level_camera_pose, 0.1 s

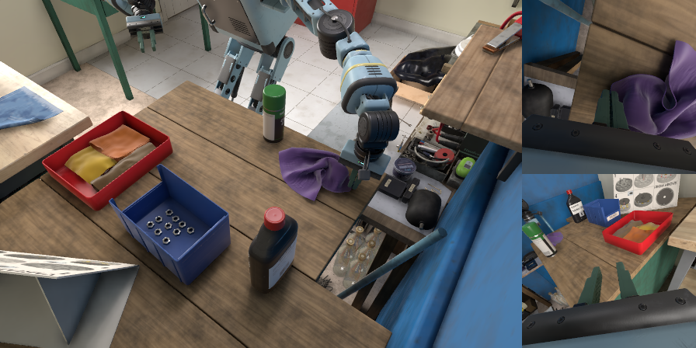R -381 591 1081, 21 34 -92, -97 1 -23, 25. L 243 726 601, -6 100 3, -86 -7 51, 2. Base. Camera 750, -1 75 66, 100 1 0
R405648520521534408403501477025 L561681400494600503414493551002 B500500500

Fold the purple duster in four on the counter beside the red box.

L558674401493600503414493551001
